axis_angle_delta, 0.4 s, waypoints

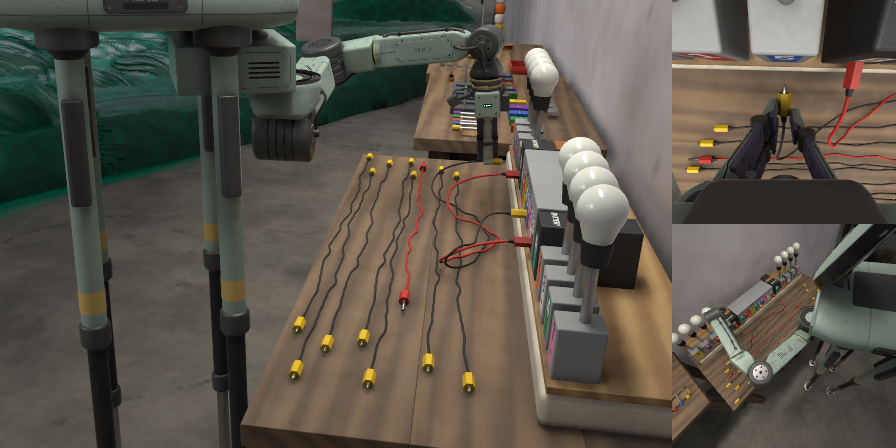R 706 116 102, 10 -4 -99, -40 -92 0, 14. Base. Camera -55 -1389 588, 25 90 -37, 97 -26 2

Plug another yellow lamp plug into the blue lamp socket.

position: 0.3 -0.1 -0.4; rotation: -0.34 -0.68 -0.64 0.7; gripper: 0.0
base: 0.0 0.0 0.0
